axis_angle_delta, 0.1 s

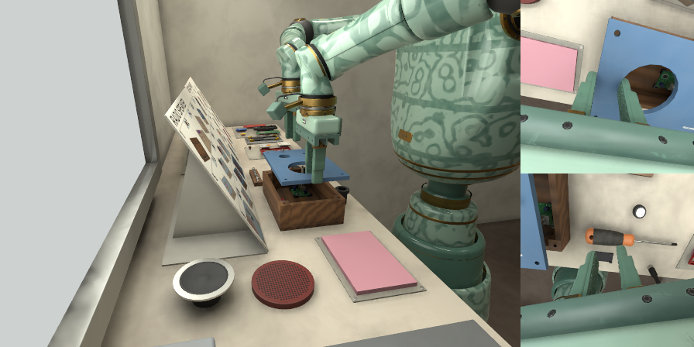R 434 -88 929, -1 0 -100, 41 -91 0, 25. L 449 183 919, 1 1 -100, 7 -100 -1, 29. Base. Camera 611 729 1145, -9 -92 -37, -99 11 -3

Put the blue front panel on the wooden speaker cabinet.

right position: 0.0 0.0 0.0
left position: 0.1 -0.4 -1.4; rotation: -0.91 -0.41 -0.06 0.6; gripper: 1.9
base: 0.0 0.0 0.0
